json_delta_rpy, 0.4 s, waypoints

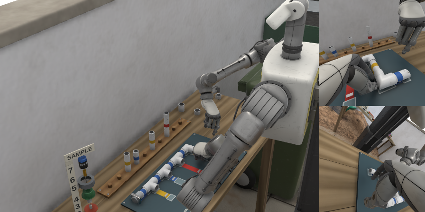R 422 -249 74, 13 15 -98, -78 63 0, 37, tips 13 14 134, 16 87 135, 7 47 80, -11 43 71. L 376 -78 32, -5 -40 -91, -99 14 0, 3, tips 16 -37 134, 17 -65 135, 7 -47 80, -11 -43 72. Base. Camera -135 1336 1245, 40 -75 -52, -89 -45 -4

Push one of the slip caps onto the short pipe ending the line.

{"right": {"position": {"x": 51.2, "y": -72.3, "z": -3.8}, "rotation": {"roll": 12.3, "pitch": -10.1, "yaw": -21.2}, "grip": 0.36, "thumb": {"thumb_x": 0.3, "thumb_y": 0.1, "thumb_z": 0.0}, "index": {"index_x": 0.0, "index_y": 0.2, "index_z": 0.0}, "middle": {"middle_x": -0.7, "middle_y": 0.9, "middle_z": -0.7}, "ring": {"ring_x": 0.0, "ring_y": 0.0, "ring_z": 0.1}}, "left": {"position": {"x": 0.0, "y": 0.2, "z": 0.0}, "thumb": {"thumb_x": -0.7, "thumb_y": 0.7, "thumb_z": -0.1}, "index": {"index_x": -0.1, "index_y": -0.5, "index_z": 0.1}, "middle": {"middle_x": -0.4, "middle_y": 0.1, "middle_z": -0.5}, "ring": {"ring_x": 0.0, "ring_y": 0.0, "ring_z": 0.1}}, "base": {"forward": -0.1, "left": 0.0, "turn_left": 0.0}}
